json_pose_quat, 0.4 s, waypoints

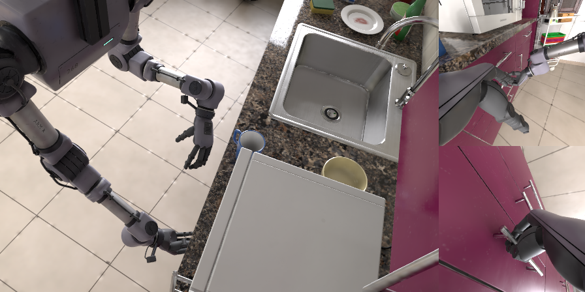R 508 -53 657, 78 62 9, 7 5 -100, 0, tips 14 41 122, 21 48 124, 5 48 123, -11 50 121, -28 49 109. L 307 118 834, -30 -44 -85, -82 57 0, 93, tips 16 7 125, 25 -101 126, 5 -101 126, -16 -101 122, -39 -98 105. Base. Camera 652 -471 1943, -20 52 -83, 82 55 14
{"right": {"position": [0.508, -0.053, 0.657], "rotation": [0.665, -0.609, 0.290, -0.322], "gripper": 0.000, "thumb": [0.014, 0.041, 0.122], "index": [0.021, 0.048, 0.124], "middle": [0.005, 0.048, 0.123], "ring": [-0.011, 0.050, 0.121], "little": [-0.028, 0.049, 0.109]}, "left": {"position": [0.307, 0.118, 0.834], "rotation": [0.243, 0.448, -0.851, 0.130], "gripper": 0.093, "thumb": [0.016, 0.007, 0.125], "index": [0.025, -0.101, 0.126], "middle": [0.005, -0.101, 0.126], "ring": [-0.016, -0.101, 0.122], "little": [-0.039, -0.098, 0.105]}, "base": [0.000, 0.000, 0.000]}

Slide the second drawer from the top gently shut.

{"right": {"position": [0.510, -0.051, 0.657], "rotation": [0.665, -0.606, 0.293, -0.322], "thumb": [0.018, 0.066, 0.111], "index": [0.020, 0.035, 0.118], "middle": [0.005, 0.044, 0.121], "ring": [-0.011, 0.048, 0.120], "little": [-0.029, 0.047, 0.109]}, "left": {"position": [0.307, 0.119, 0.834], "gripper": 0.094, "thumb": [0.015, 0.007, 0.124], "middle": [0.005, -0.102, 0.126], "little": [-0.039, -0.099, 0.105]}}
